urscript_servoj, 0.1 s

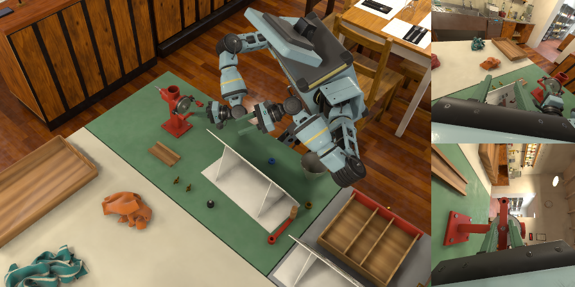R joints 133 -8 -123 90 -141 106 27, 607 -17 190, 88 -45 -12, 19 12 97, 23. L joints 108 72 -47 137 -120 74 54, 504 280 363, 90 -17 -40, -18 -98 1, 49. Torso joints 397. Base. Camera 925 1240 1501, -21 -61 -76, -95 32 0
servoj([2.3218, -0.1371, -2.1523, 1.5745, -2.4684, 1.8522, 0.4761]) # right
rq_move(202) # right
servoj([1.8785, 1.2542, -0.8205, 2.3846, -2.1018, 1.2890, 0.9441]) # left
rq_move(142) # left
set_torso([0.397])
set_base([0.000, 0.000, 0.0000])

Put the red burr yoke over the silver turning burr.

servoj([2.3293, -0.0978, -2.1679, 1.5949, -2.4848, 1.8304, 0.4782]) # right
rq_move(254) # right
servoj([1.8780, 1.2560, -0.8200, 2.3853, -2.1011, 1.2879, 0.9442]) # left
